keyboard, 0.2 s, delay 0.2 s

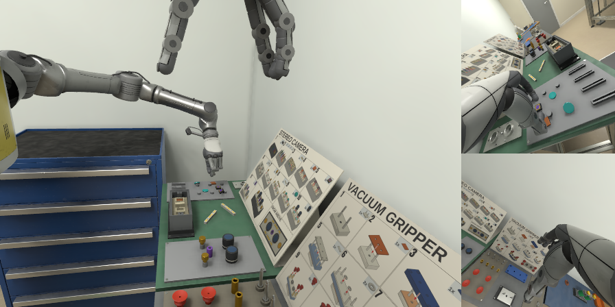R -10 10 342, 0 100 0, 98 0 19, 104, tips 9 -10 133, 25 112 135, 7 113 135, -11 113 131. L -62 460 1073, 3 100 -9, -30 9 95, 15, tips 16 -29 122, 18 -73 123, 7 -47 80, -11 -44 71. Base. Camera 509, 1 32 95, 100 -4 0

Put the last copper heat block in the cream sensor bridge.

L> d1 f2 w1 x1
